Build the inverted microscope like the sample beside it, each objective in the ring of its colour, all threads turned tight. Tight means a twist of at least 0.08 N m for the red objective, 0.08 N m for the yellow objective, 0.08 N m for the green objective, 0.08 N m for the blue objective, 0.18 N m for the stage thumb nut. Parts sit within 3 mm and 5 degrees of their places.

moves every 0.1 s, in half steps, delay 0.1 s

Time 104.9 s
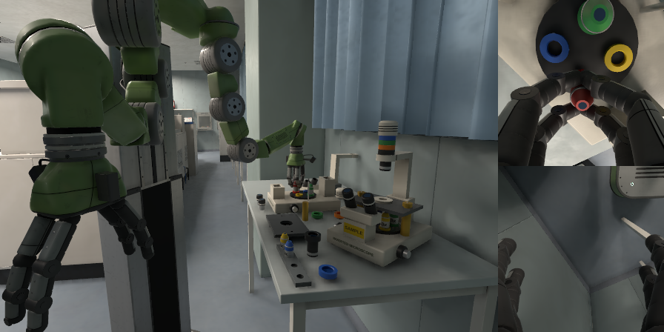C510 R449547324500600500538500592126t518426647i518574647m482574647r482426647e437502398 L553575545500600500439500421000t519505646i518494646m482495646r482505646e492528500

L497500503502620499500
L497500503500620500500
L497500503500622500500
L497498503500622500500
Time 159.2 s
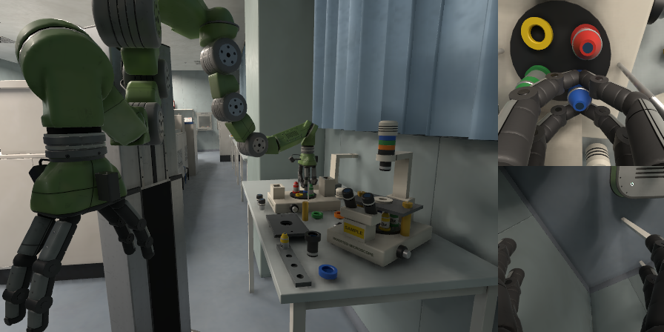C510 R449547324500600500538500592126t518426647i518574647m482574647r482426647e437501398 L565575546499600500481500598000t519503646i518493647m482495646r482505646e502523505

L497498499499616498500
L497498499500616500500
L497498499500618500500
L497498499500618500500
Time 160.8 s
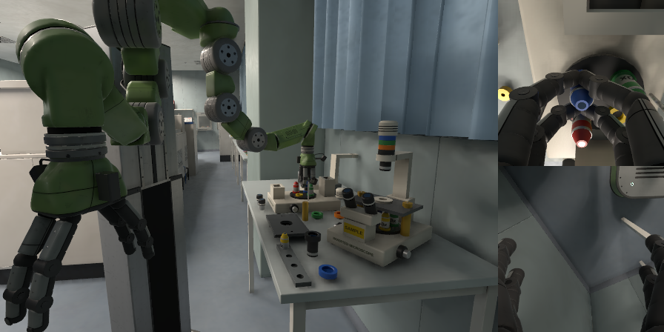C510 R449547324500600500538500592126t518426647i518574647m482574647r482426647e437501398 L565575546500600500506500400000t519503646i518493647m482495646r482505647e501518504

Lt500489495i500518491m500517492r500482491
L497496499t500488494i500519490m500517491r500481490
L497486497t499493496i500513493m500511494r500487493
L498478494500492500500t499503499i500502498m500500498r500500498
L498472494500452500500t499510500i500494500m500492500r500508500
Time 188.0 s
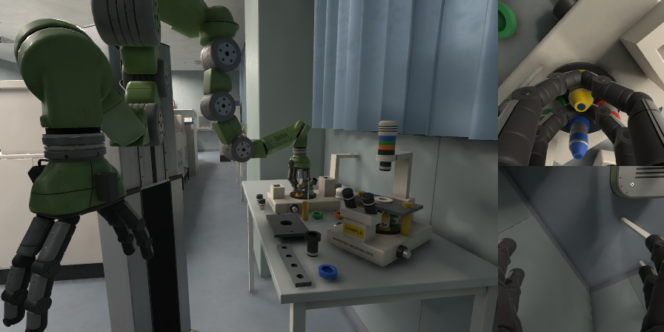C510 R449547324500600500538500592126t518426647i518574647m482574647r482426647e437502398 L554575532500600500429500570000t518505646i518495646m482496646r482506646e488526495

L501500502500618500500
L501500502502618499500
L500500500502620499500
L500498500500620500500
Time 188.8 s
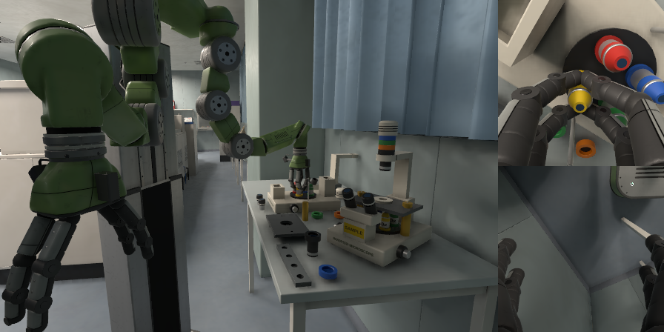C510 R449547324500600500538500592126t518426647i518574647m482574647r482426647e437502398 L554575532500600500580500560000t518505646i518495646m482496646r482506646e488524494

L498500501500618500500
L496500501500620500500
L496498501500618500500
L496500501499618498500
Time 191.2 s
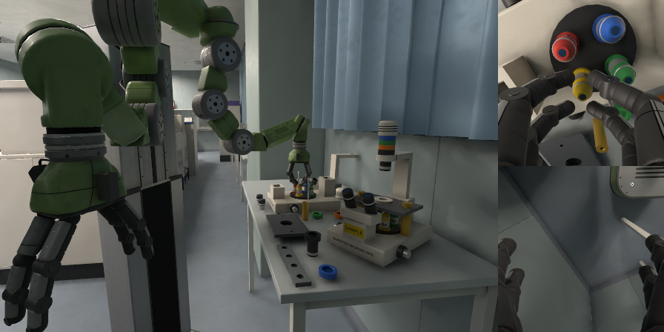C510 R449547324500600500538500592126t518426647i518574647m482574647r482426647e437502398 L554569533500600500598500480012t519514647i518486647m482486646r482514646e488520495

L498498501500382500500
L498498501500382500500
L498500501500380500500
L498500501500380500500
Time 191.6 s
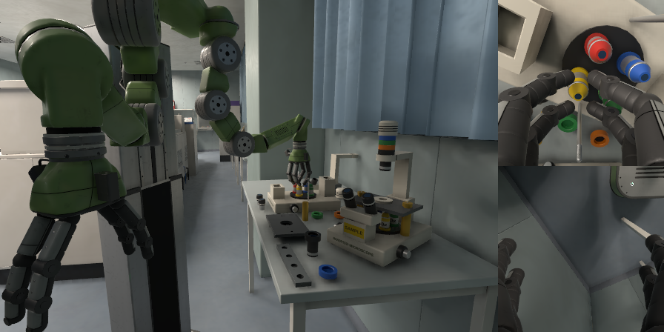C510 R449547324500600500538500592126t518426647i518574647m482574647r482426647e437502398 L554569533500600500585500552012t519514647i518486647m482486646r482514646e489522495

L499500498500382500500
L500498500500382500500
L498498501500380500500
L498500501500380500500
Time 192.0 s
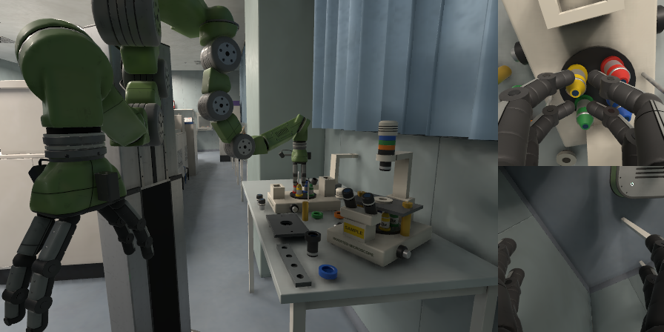C510 R449547324500600500538500592126t518426647i518574647m482574647r482426647e437502398 L554569533500600500515500599012t519514647i518486647m482486646r482514646e489524495

L498500501500382500500
L500498500500382500500
L497498499500382500500
L498500501500380500500
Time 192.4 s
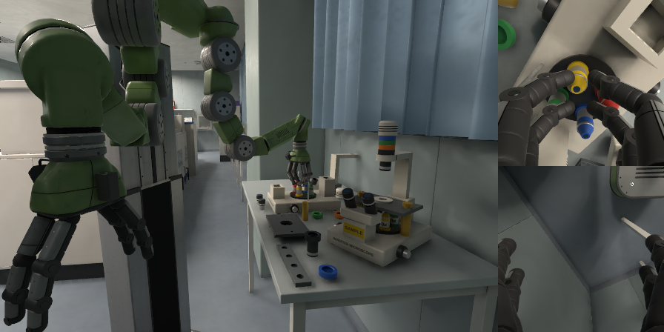C510 R449547324500600500538500592126t518426647i518574647m482574647r482426647e437502398 L554569533500600500427500568012t519514647i518486647m482486646r482514646e489526496

L498500501499380498500
L498498501499382498500
L497498499500382500500
L497500499500380500500
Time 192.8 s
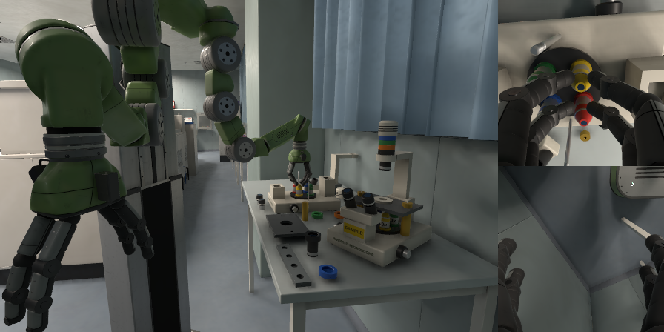C510 R449547324500600500538500592126t518426647i518574647m482574647r482426647e437502398 L554569533500600500401500489012t519514647i518486647m482486646r482514646e490527496

L500500500500382500500
L500498500500390500500
L498498501500428500500
hold
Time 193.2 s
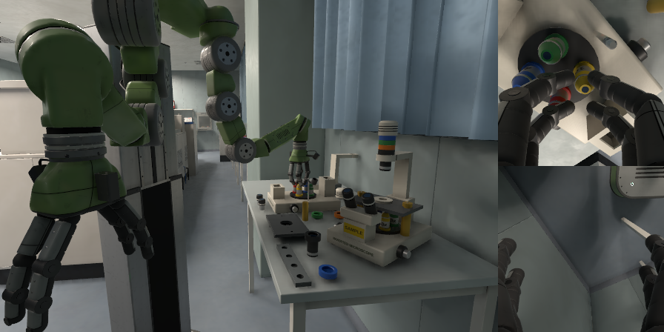C510 R449547324500600500538500592126t518426647i518574647m482574647r482426647e437502398 L554569533500600500434500425012t519514647i518486647m482486646r482514646e490528496

hold
hold
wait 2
L497500497
hold
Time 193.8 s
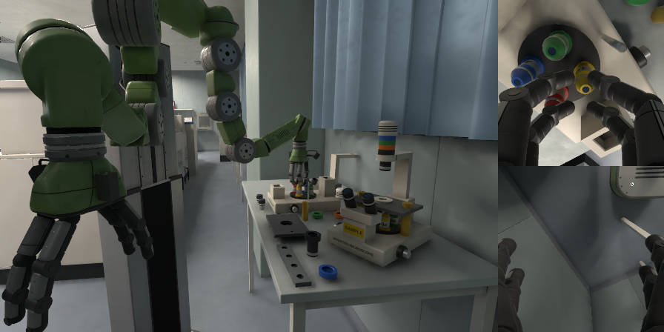C510 R449547324500600500538500592126t518426647i518574647m482574647r482426647e437502398 L554569533500600500443500418012t519514647i518486647m482486646r482514646e490528496

hold
hold
L498510501t500494500i500505500m500504500r500495500
L498520501
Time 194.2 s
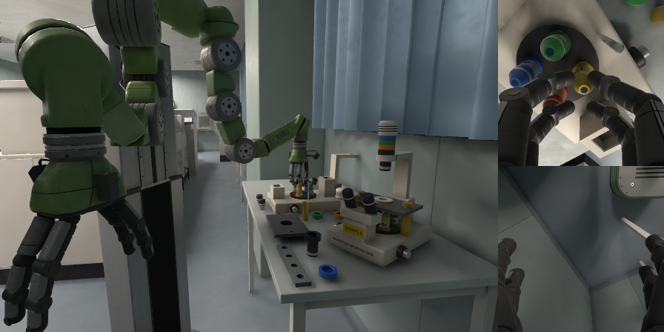C510 R449547324500600500538500592126t518426647i518574647m482574647r482426647e437502398 L554569533500600500443500418012t519514647i518486647m482486646r482514646e490528496

L499526496t500494500i500505500m500505500
L500526494t500494500i500505500m500505500r500495500
L497522497500510500500t499496500i500505500m500505500r500495500
L497510499499528498500i500505500m500505500r500495500
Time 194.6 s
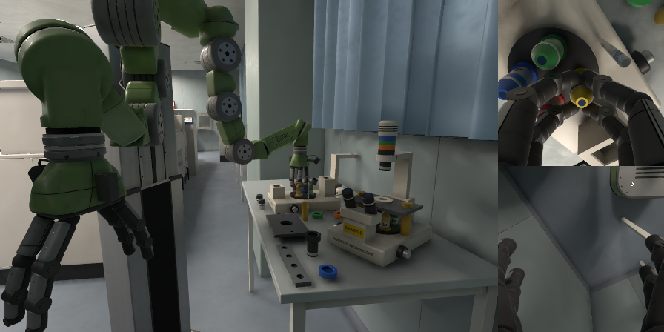C510 R449547324500600500538500592126t518426647i518574647m482574647r482426647e437502398 L554574532500600500443500418000t519507647i518491647m482491647r482509647e489529495

L496504501500562500500t499495498i500506497m500505498r500495498
L496500501500596500500t500491496i500512494m500511495r500489495
L498500501500612500500t500491495i500513493m500511494r500488494
L498498501500616500500t500489495i500517492m500515493r500485493
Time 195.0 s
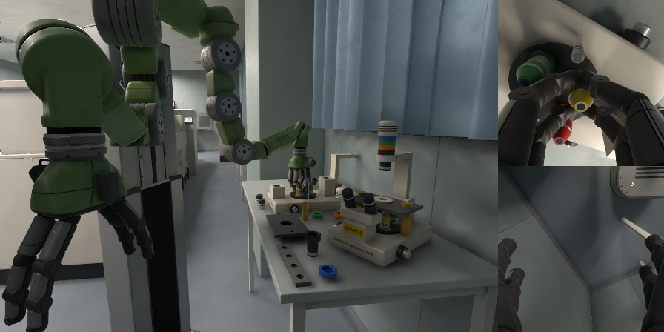C510 R449547324500600500538500592126t518426647i518574647m482574647r482426647e437502398 L554576532500600500409500458000t519504647i518493647m482494646r482506646e488528495

L498498501500618500500t499488493i500519490m500517491r500483491
L498498501499618498500t499486493i500521489m500519490r500481490
L498498501499616498500t500485491i500524487m500521488r500479488
L498498501500616500500t500484491i500526486m500523487r500477487
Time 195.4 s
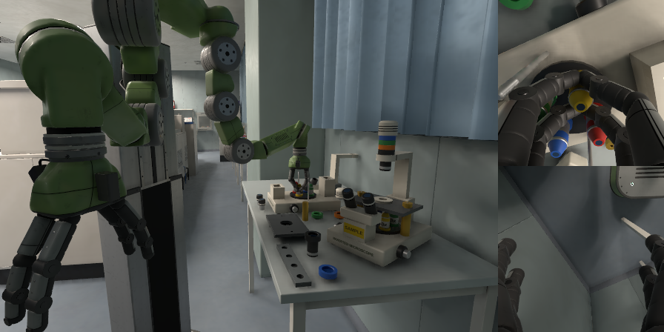C510 R449547324500600500538500592126t518426647i518574647m482574647r482426647e437502398 L554576532500600500408500540000t519503646i518493647m482495646r482506646e488528495

L500498500500616500500
L500498500500616500500
L498498501500618500500
L498498501500618500500
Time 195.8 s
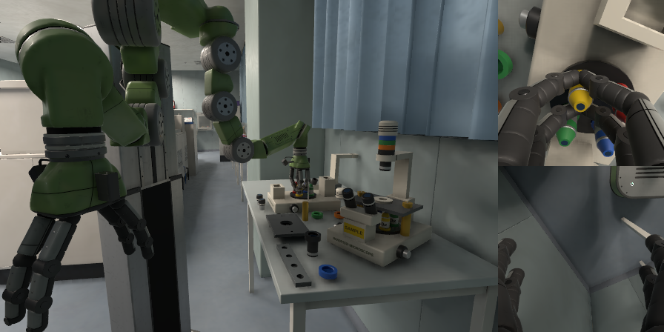C510 R449547324500600500538500593126t518426647i518574647m482574647r482426647e437502398 L554576532500600500469500595000t519503646i518493647m482495646r482505646e488527495

L500498500500616500500
L497498499500616500500
L497498499499616498500
L497500499499616498500
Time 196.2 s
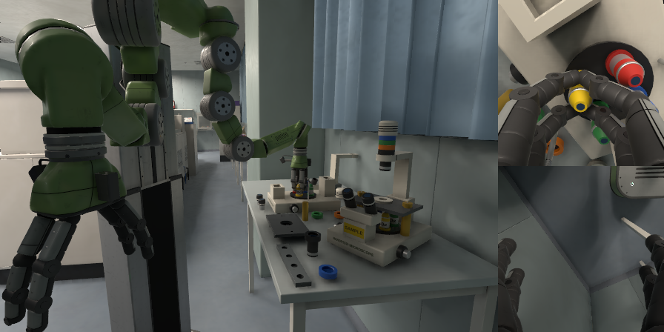C510 R449547324500600500538500592126t518426647i518574647m482574647r482426647e437502398 L554576532499600500551501586000t519503646i518493647m482495646r482506646e488526495

L497500499502618499500
L497498499500618500500e499500498
L498498501500616500500
L498498501500616500500
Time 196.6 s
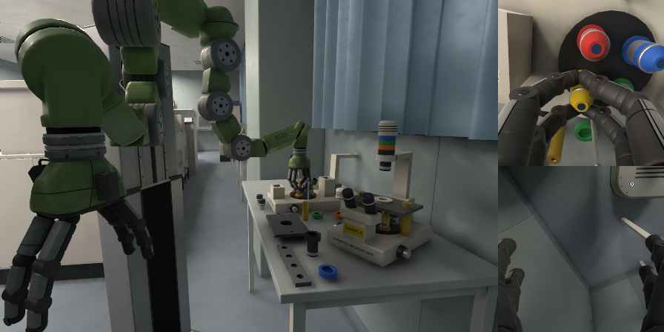C510 R449547324500600500538500592126t518426647i518574647m482574647r482426647e437502398 L554576531500600500596500528000t519503646i518493647m482495646r482506646e488525494

L498500501500618500500
L498500501499618498500
L496498501499616498500
L496498501500616500500
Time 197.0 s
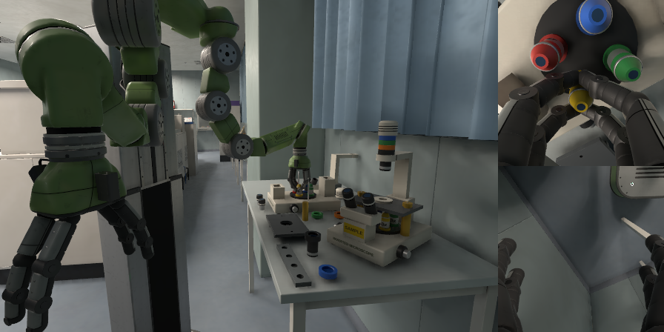C510 R449547324500600500538500592126t518426647i518574647m482574647r482426647e437502398 L554576532500600500579500438000t519503646i518493647m482495646r482506646e487524494

L498500501500618500500
L497498499500610500500
L497498499500570500500
hold
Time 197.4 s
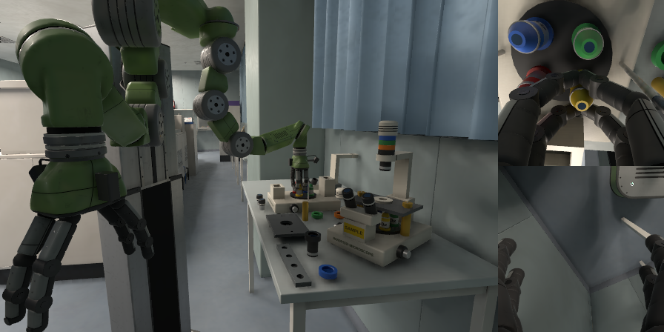C510 R449547324500600500538500592126t518426647i518574647m482574647r482426647e437502398 L554575532500600500511500401000t519503646i518493647m482495646r482505646e487522494

hold
Lt499489494i500519491m500516492r500484492
L498498501m500515492
L499488503t499494497i500513494m500510495r500489495
L497478505500492500500t500504499i500502497m500499498r500500498
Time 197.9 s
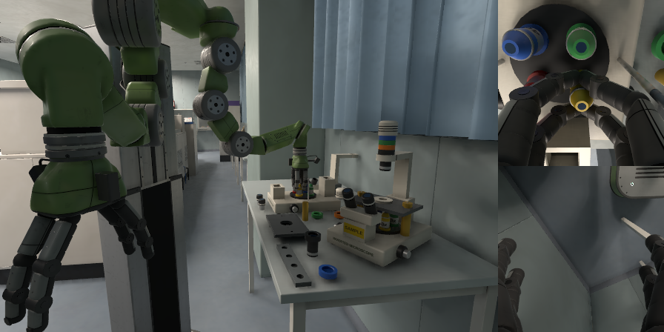C510 R449547324500600500538500592126t518426647i518574647m482574647r482426647e437502398 L554575532500600500506500400000t519503646i518493647m482495646r482506646e487522494

L497472505500452500500t500510500i500494499m500492500r500508500
L497472505500410500500i500492500m500492501
L499478503500386500500t499506500r500507501
L499486503500382500500t499502501
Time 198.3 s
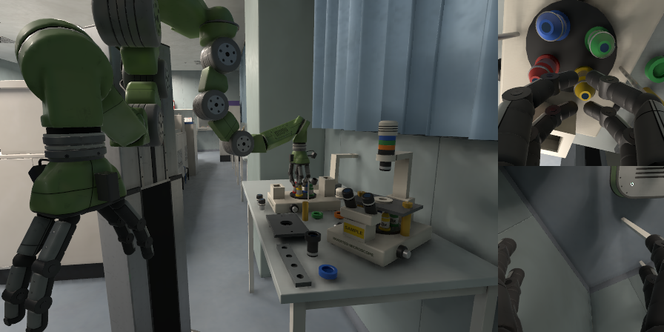C510 R449547324500600500538500592126t518426647i518574647m482574647r482426647e437502398 L554570533500600500548500412009t519513646i518488646m482488646r482512646e488521495

L500494500500382500500m500498500
L500498500500380500500
L499500498500380500500
L497500499500382500500
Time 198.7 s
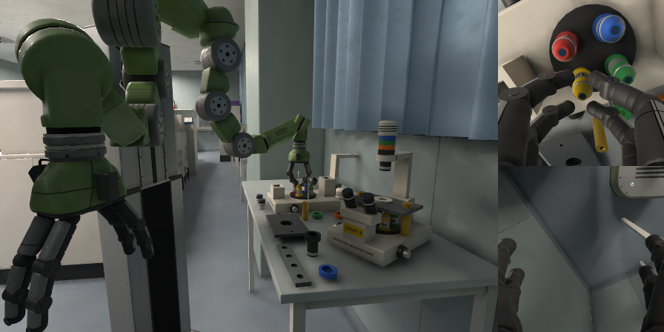C510 R449547324500600500538500592126t518426647i518574647m482574647r482426647e437502398 L554569533500600500598500480012t518514647i518486646m482486646r482514646e489523495

L498498501500382500500
L498498501500380500500
L498500501500382500500
L498500501500382500500
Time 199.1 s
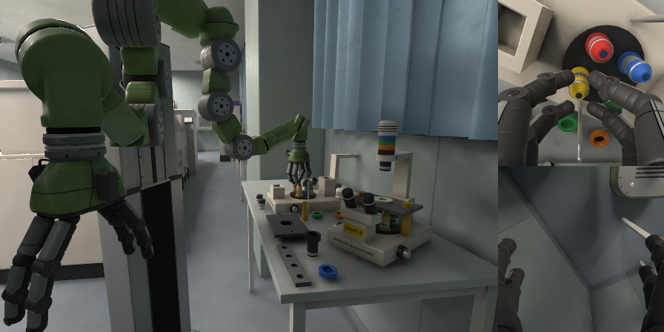C510 R449547324500600500538500592126t518426647i518574647m482574647r482426647e437502398 L554569533500600500579500562012t518514647i518486646m482486646r482515646e489525495

L500498500500382500500
L497500499498382501500
L498500501498382501500
L498500501500380500500
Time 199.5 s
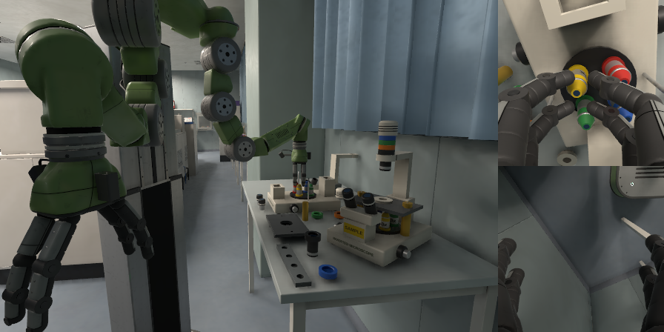C510 R449547324500600500538500592126t518426647i518574647m482574647r482426647e437502398 L554569533500600500505500600012t518514647i518486646m482486646r482515646e489526496

L500498500500380500500
L497498499500382500500
L498498501500382500500
L498500501500382500500
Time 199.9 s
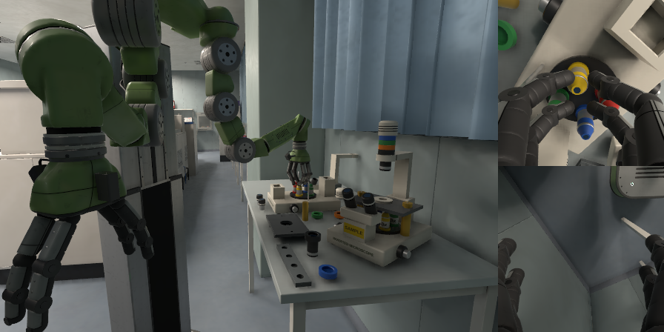C510 R449547324500600500538500592126t518426647i518574647m482574647r482426647e437502398 L554569533500600500427500568012t518514647i518486646m482486646r482515646e490527496

L498500501500380500500
L498498501500382500500
L497498499500380500500
L500498500500382500500
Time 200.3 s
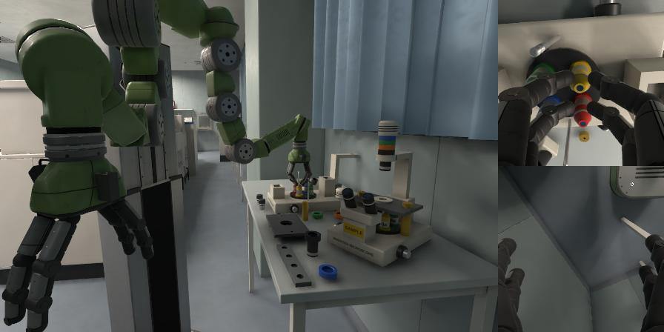C510 R449547324500600500538500592126t518426647i518574647m482574647r482426647e437502398 L554569533500600500401500489012t518514647i518486646m482486646r482515646e490528496

L500500500500382500500
L498500501499390498500
L497498499499428498500
L497498499500472500500
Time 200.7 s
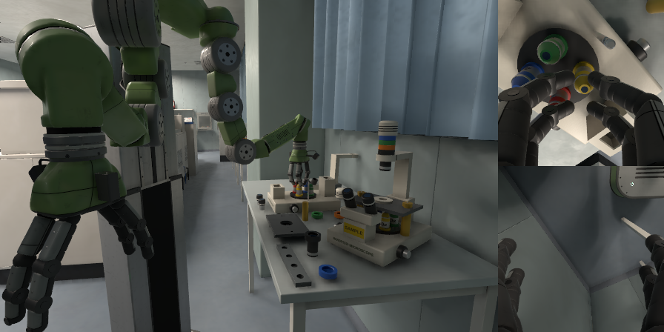C510 R449547324500600500538500592126t518426647i518574647m482574647r482426647e437502398 L554569533500600500439500421012t518514647i518486646m482486646r482515646e490529496

hold
hold
L498510501t500496499i500502500m500502500r500498500
L498522501t500494499i500504500m500504500r500495500
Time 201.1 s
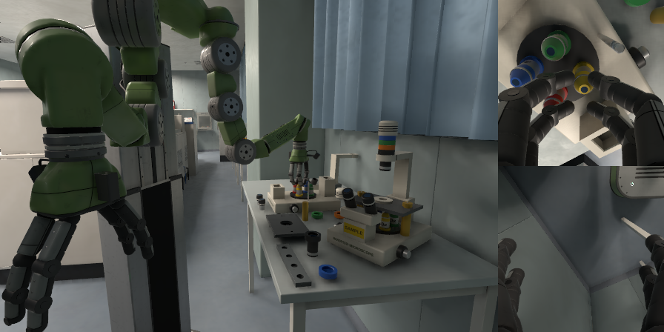C510 R449547324500600500538500592126t518426647i518574647m482574647r482426647e437502398 L554569533500600500444500417012t518514647i518486646m482486646r482515646e490529496

L499528496i500504500m500504500
L499526492t500496500i500504500m500504500r500495500
L496520495500510500500t500496500i500504500m500505500r500495500
L498510501500528500500t500502500i500504500r500495500
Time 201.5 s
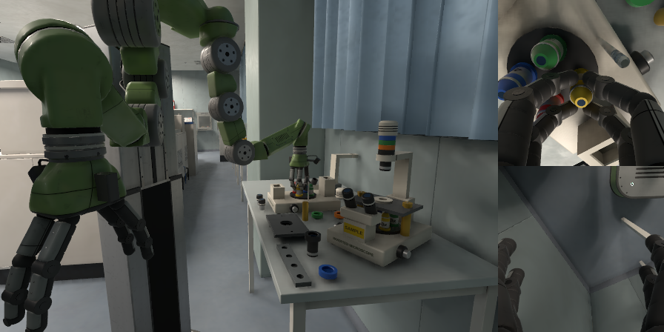C510 R449548324500600500538500592126t518426647i518574647m482574647r482426647e437502398 L554575531500600500443500418002t518508646i518490646m482490646r482509647e489529495

L499504503500564500500i500505500m500505500r500495500
L498500501500596500500t500499500i500501500m500501500r500499500
L498498501499612498500t500492498i500508496m500509496r500491496
L498498501499616498500t500486494i500516491m500517491r500483490
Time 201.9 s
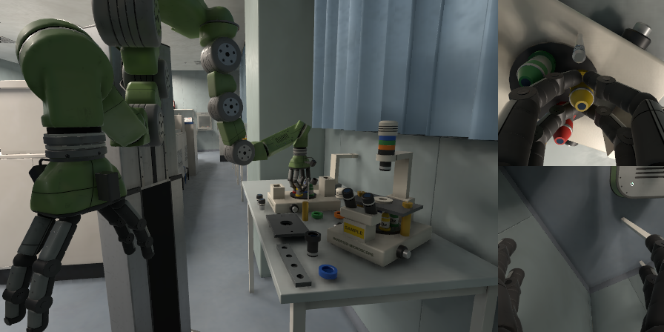C510 R449547324500600500538500592126t518426647i518574647m482574647r482426647e437502398 L554576532500600500414500449001t518509646i518493647m482493647r482507647e489529495

L498498501500616500500t500483491i500523486m500524486r500476485
L498498501502616499500i500523487r500477486
L498498501500618500500i500522488
L498498501500618500500
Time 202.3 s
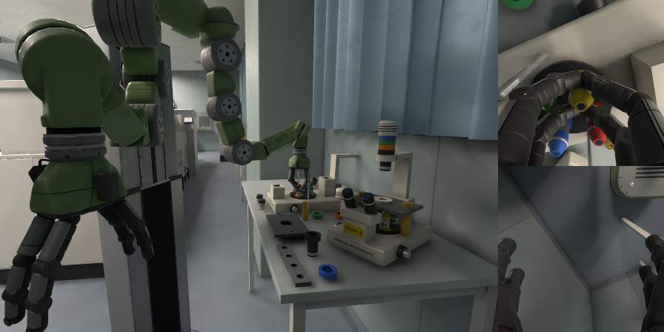C510 R449547324500600500538500592126t518426647i518574647m482574647r482426647e437502398 L554576532500600500408500540000t519505645i518494645m482494646r482505646e488529495

L498498501500616500500
L498498501500616500500
L498498501500616500500
L500498500500616500500
